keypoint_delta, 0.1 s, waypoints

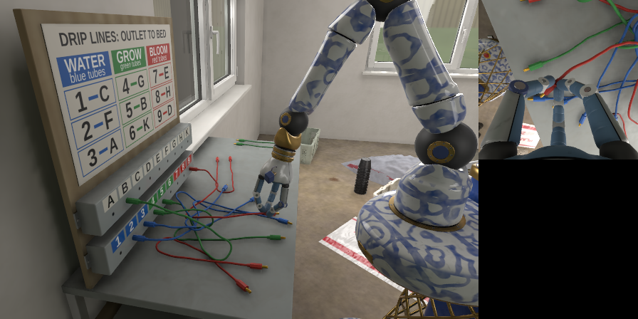R 74 460 707, -26 95 -16, -61 -3 79, 4, tips 0 -15 146, 3 4 145, -8 5 144. Base. Camera 529, 0 40 92, 100 0 0

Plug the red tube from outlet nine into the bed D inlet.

R497485499504501498496499503t500519490i481486484m518488486 B500501500
